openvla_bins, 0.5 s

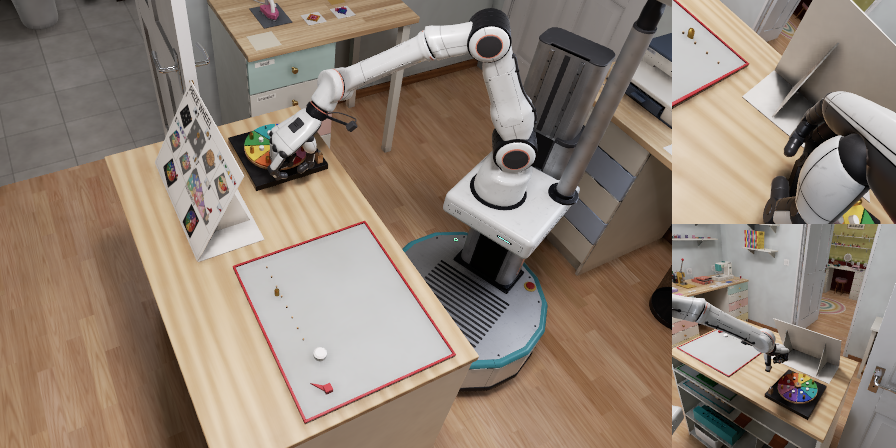R -128 -141 1691, -11 67 73, -83 34 -44, 17, tips 24 39 155, 24 94 156, 8 62 105, -14 58 94, -31 55 85. Base. Camera 1267, 5 -66 -75

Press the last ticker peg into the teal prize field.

129 201 65 127 123 123 31 128 128 128 128 128 128 128 128 128 128 128 128 128 128 128 128 128 128
